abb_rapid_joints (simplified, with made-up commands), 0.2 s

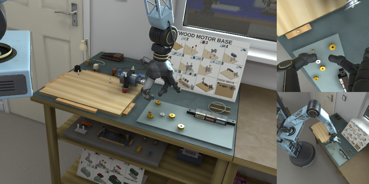R joints -5 46 7 112 -15 22 0, 654 116 60, 2 0 -100, 91 40 1, 31, tips 0 -28 158, 30 125 157, 0 26 160, -30 118 163. Torso joints 599. Base. Camera 206 -774 615, 33 81 -48, 94 -33 8
MoveAbsJ [-5.4,46.1,7.1,112.1,-14.8,21.7,0.2], v10, fine, tool0;
g_MoveTo 31.3;
Set_thumb [0.0,-28.5,157.8];
Set_index [30.3,124.6,157.0];
Set_middle [0.0,26.1,160.3];
Set_ring [-30.3,118.2,162.7];
Set_torso [599.3];
Set_base [0.0,0.0,0.0];

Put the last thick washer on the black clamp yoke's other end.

MoveAbsJ [0.6,48.2,9.4,111.3,-19.4,21.7,-9.6], v300, fine, tool0;
g_MoveTo 31.4;
Set_thumb [0.0,-28.0,158.0];
Set_index [30.3,124.0,157.3];
Set_middle [0.0,26.2,160.2];
Set_ring [-30.3,126.2,155.7];
